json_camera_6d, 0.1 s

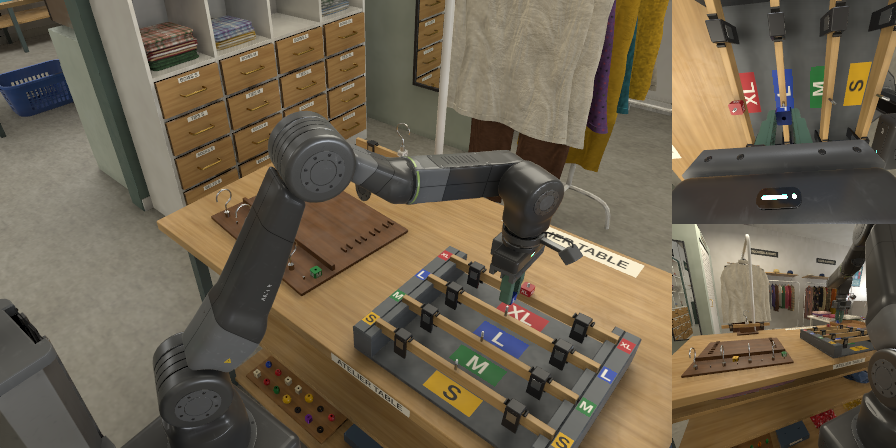R 324 127 967, 4 80 60, -69 46 -56, 21. Base. Camera 834, -5 -80 -59
{"arm": {"position": [0.324, 0.127, 0.967], "rotation": [0.722, 0.389, -0.572, -0.691, 0.456, -0.561], "gripper": 0.021}, "base": [0.000, 0.000, 0.000]}

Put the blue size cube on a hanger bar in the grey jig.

{"arm": {"position": [0.327, 0.134, 0.970], "rotation": [0.719, 0.385, -0.579, -0.694, 0.454, -0.559], "gripper": 0.000}, "base": [0.000, 0.000, 0.000]}
